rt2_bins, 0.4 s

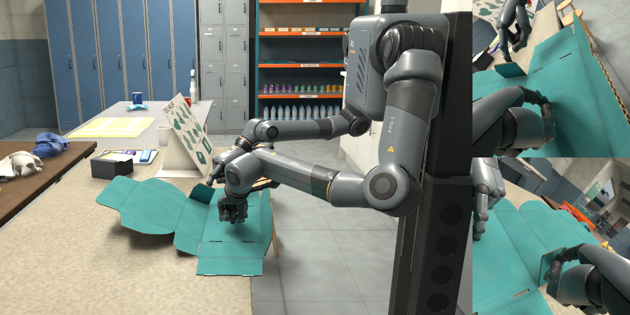R 487 -166 836, 18 12 -98, 83 52 22, 0, tips 35 78 95, 29 109 121, 6 40 64, -13 37 59. L 440 62 795, -2 5 -100, -38 92 5, 0, tips 35 -77 95, 30 -110 121, 6 -40 64, -13 -38 59. Base. Camera 408 1140 1325, 3 -96 -29, -100 -3 0

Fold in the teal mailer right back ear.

0 147 157 108 129 128 87 255 128 128 128 128 129 128 128 128 128 128 128 128 128 128 128 128 128 128 255 128 128 128 127 129 129 128 128 128 128 128 128 128 128 128
